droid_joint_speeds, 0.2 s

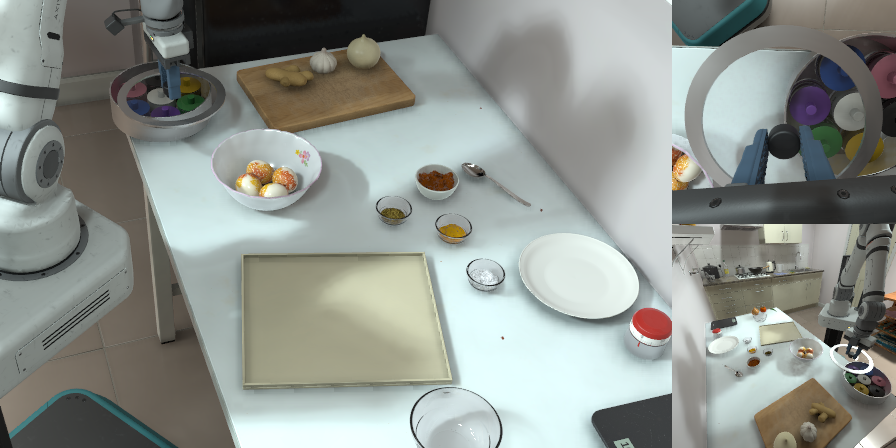R joints -17 27 119 -4 34 48, 496 126 123, 1 -4 -100, 46 89 -3, 29. Torso joints 485. Base. Camera -519 -874 1086, 63 39 -67, 57 -82 7

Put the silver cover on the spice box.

[-0.25, 0.36, -0.63, 0.24, 0.26, 0.05, 1.00, 0.000, 0.000, 0.000, 0.00]
